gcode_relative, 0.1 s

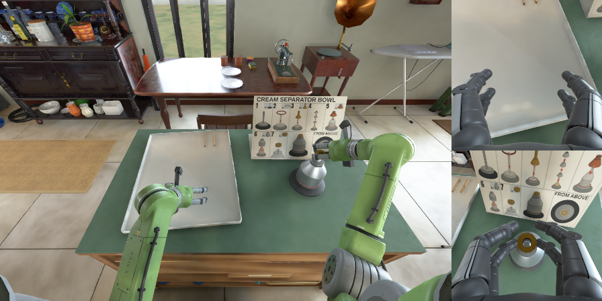R 595 -360 199, 69 15 -71, 21 -98 0, 25, tips 19 -20 146, 18 21 146, -18 23 147, -18 -23 147. L 478 137 98, 61 -9 -78, -14 -99 0, 116, tips 19 66 147, 18 -66 147, -18 -66 147, -18 66 146. Base. Camera 113 -1 692, 70 0 -72, 0 -100 0

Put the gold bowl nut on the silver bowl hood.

T1 G91 G1 X-0.4 Y0.3 Z-2.0 A0.0 B0.0 C0.0 S25.8
T1 M100 (middle) 0.0 -1.1 -1.0
T1 M100 (ring) 0.0 1.1 -0.3
T2 G91 G1 X0.0 Y0.0 Z0.0 A0.0 B0.0 C0.0 S116.5
